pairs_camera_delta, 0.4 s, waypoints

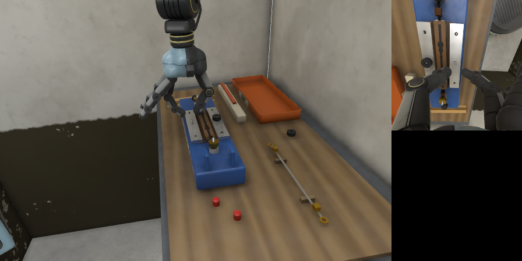R -19 -63 770, 8 86 51, -99 13 -8, 21, tips 0 -24 176, 30 124 157, 0 21 178, -30 124 157. Camera 455, -7 -86 -50

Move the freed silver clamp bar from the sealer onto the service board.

position x=+1 y=+20 z=+12 grip=-4 thumb thumb_x=+0 thumb_y=+1 thumb_z=+0 index index_x=+0 index_y=+0 index_z=+0 middle middle_x=+0 middle_y=-2 middle_z=+0 ring ring_x=+0 ring_y=+0 ring_z=-1
